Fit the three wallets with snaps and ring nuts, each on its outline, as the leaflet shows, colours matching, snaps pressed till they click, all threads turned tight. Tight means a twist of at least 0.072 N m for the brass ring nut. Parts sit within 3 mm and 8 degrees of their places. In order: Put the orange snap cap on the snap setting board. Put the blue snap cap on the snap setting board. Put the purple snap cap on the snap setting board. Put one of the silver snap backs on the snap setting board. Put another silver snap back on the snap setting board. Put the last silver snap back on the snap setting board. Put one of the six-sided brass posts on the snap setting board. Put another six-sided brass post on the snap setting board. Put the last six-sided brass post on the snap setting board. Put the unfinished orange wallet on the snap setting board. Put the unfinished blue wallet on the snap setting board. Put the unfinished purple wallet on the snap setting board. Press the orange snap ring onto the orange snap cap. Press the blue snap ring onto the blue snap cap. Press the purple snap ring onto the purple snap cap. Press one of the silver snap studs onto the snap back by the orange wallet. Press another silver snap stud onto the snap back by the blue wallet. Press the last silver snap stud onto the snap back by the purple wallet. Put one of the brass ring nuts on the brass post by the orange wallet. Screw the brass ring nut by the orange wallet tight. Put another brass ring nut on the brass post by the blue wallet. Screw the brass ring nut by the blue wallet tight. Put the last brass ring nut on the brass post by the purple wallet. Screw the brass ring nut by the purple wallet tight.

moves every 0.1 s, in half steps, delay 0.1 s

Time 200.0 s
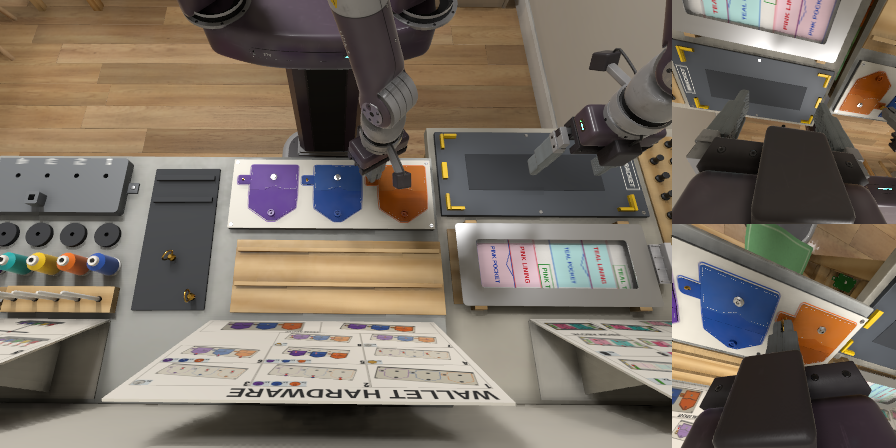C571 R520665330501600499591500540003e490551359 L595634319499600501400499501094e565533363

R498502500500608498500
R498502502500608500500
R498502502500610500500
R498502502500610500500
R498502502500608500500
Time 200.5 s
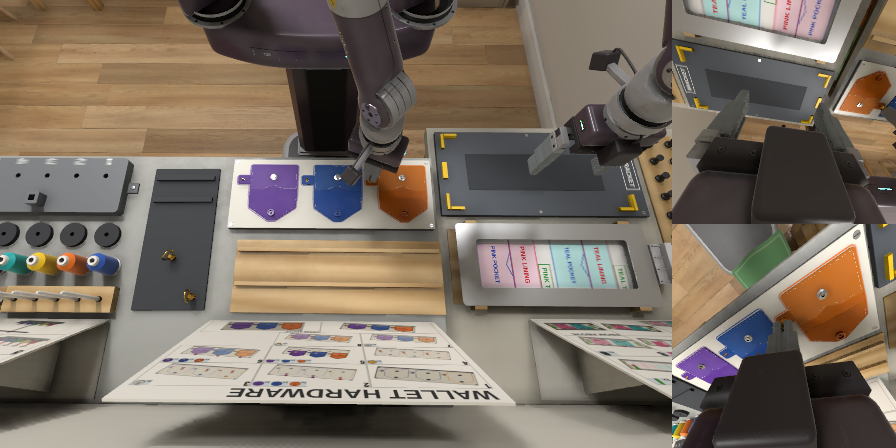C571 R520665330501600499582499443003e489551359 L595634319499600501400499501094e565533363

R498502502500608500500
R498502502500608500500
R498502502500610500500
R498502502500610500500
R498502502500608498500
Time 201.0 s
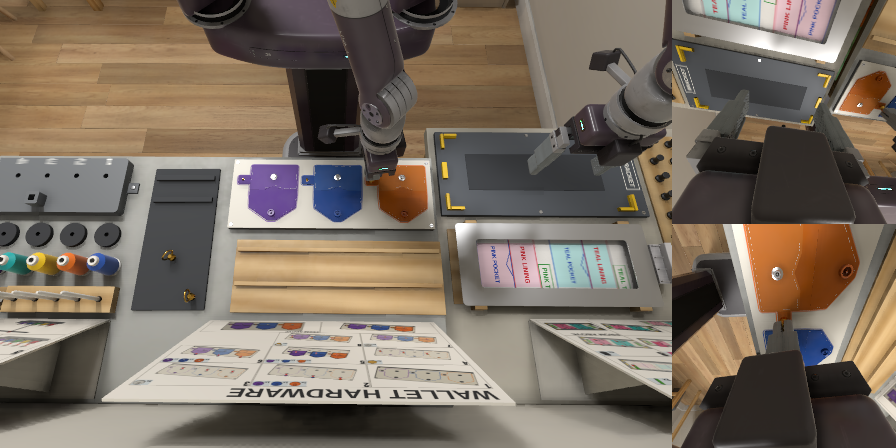C571 R520665330500600499494499400003e490551359 L595634319499600501400499501094e565533363

R498502502500610498500
R500502502500610500500
R500502502500608500500
R500502502500608498500
R500502502500610498500
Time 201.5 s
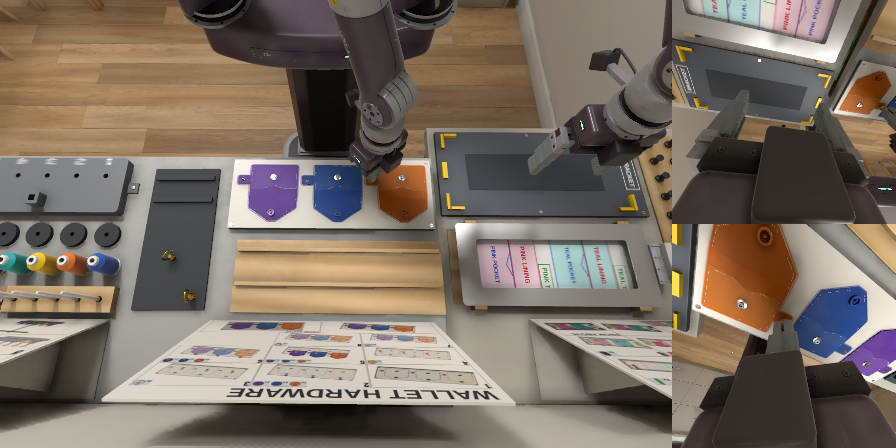C571 R520665331501600499412500453003e490551359 L595634319499600501400499501094e565533363

R500502502500610498500
R500502502500610498500
R500502502500610500500
R498502500500608500500
R498502500500608498500
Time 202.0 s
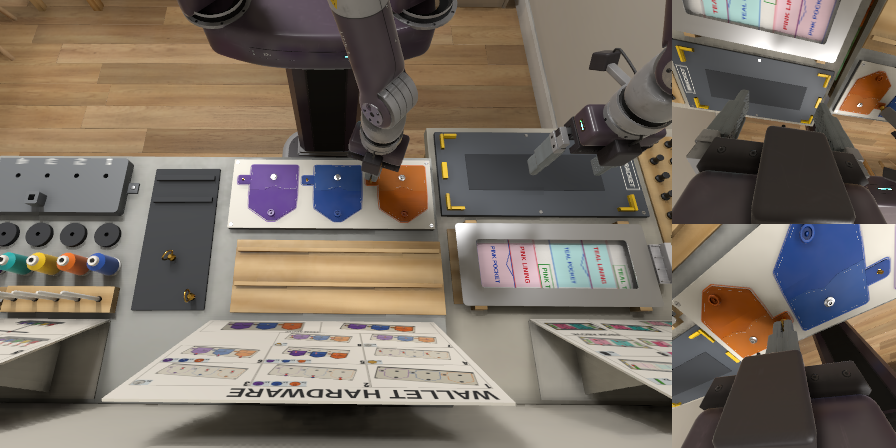C571 R520665331500600500414501552003e490552359 L595634319499600501400499501094e565533363

R498502500500608498500
R500502500500608500500
R500502500500608500500
R500502502498610500500
R498502502498610500500
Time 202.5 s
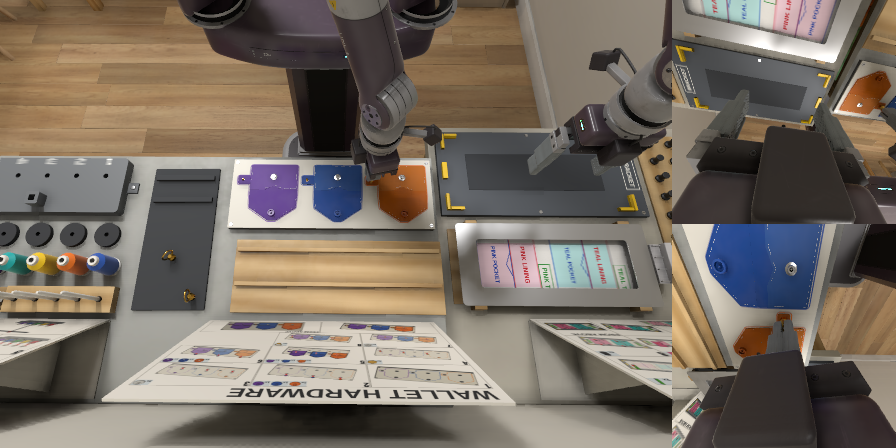C571 R520665331501600499500501600003e490551359 L595634319499600501400499501094e565533363

R498502500500602500500
R498502500500564500500
hold
hold
hold
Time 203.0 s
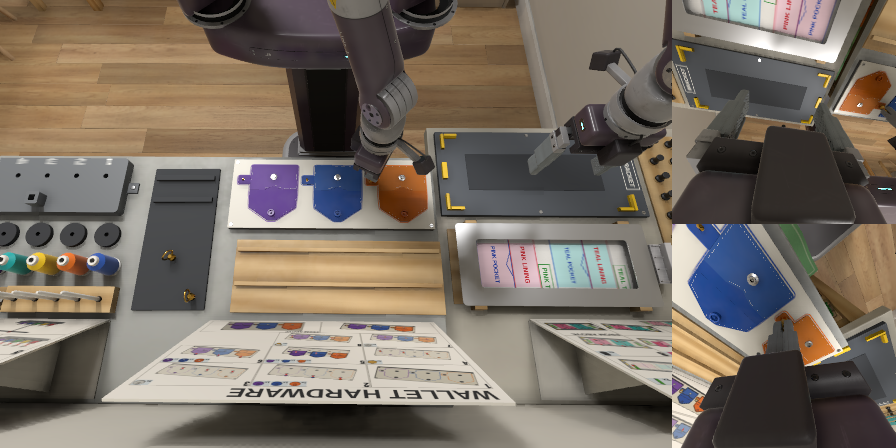C571 R520665330501600499547500588003e490552359 L595634319499600501400499501094e565533363

R498498502500500500500
hold
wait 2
R498498502500500500529
hold
hold
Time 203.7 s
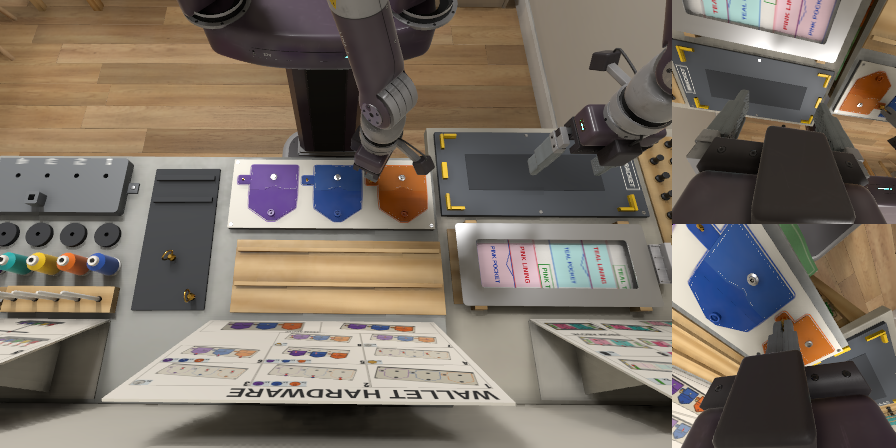C571 R520665330501600500547500588024e490551359 L595634319499600501400499501094e565533363

hold
R500500502498482500500
R500500502498442500500
R498500502500408500500
R498498502500396500500
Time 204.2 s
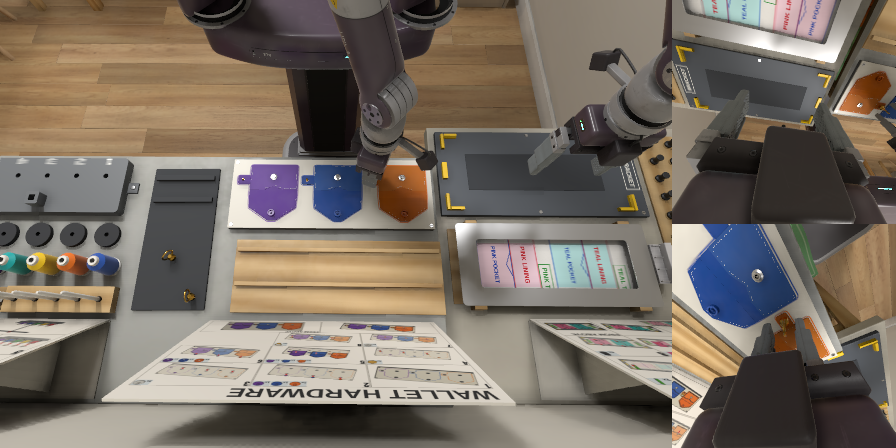C571 R521665330501600499520501598032e490552359 L595634319499600501400499501094e565533363

R498498502500394500500
R498498502500394500500
R498498502500396500500
R498498502500394500500
R498498504500394500500
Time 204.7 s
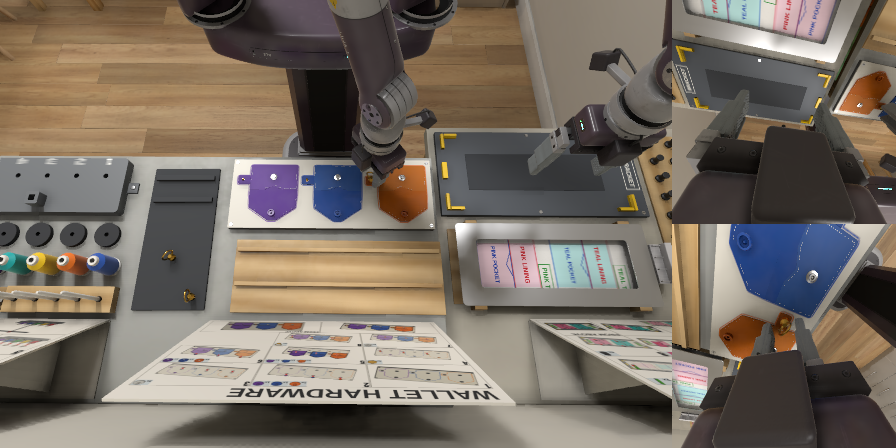C571 R520665330501600499429501571032e490551359 L595634319499600501400499501094e565533363

R498498502500394500500
R498498502500394500500
R498498502500394500500
R498498502500394500500
R498498502500396500500
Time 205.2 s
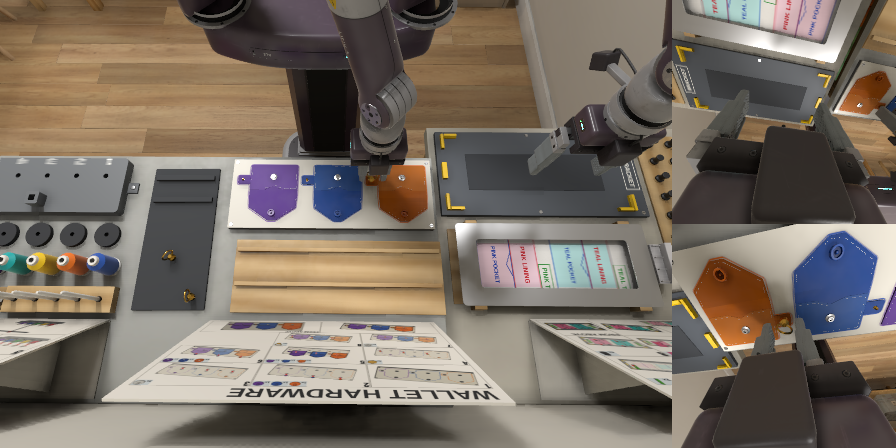C571 R520665331501600499402501479032e489551359 L595634319499600501400499501094e565533363

R498500502500394500500
R498500502498394500500
R498498500498394500500
R498498502500396500500
R498498502500410500500
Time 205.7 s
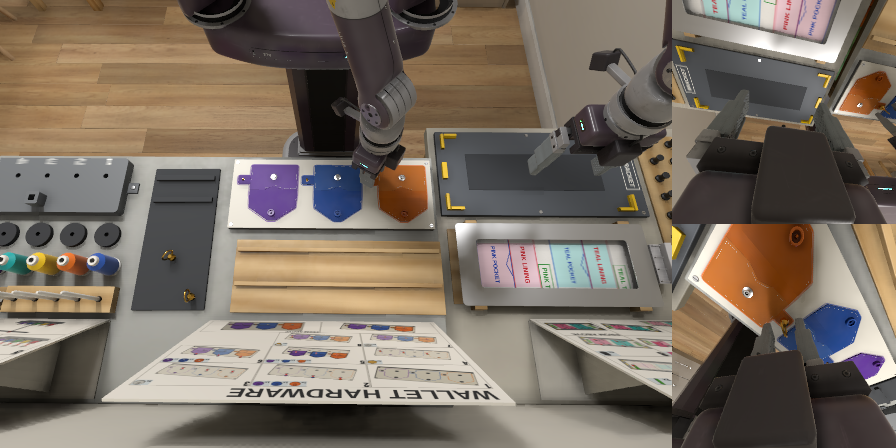C571 R520665330501600499464500407032e489552359 L595634319499600501400499501094e565533363

R498498502498450500500
hold
hold
R498498502500502500468
hold
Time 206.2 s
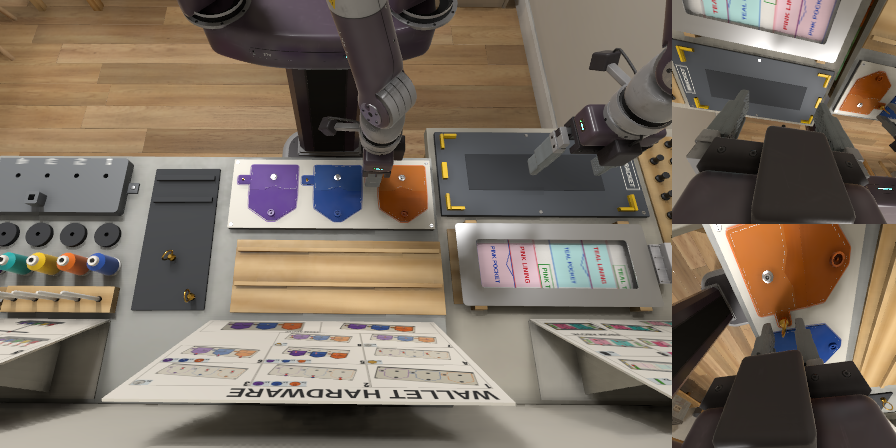C571 R520665330501600499495499400030e489551359 L595634319499600501400499501094e565533363

hold
hold
hold
hold
R500502500500544500500
R502504500500586500500
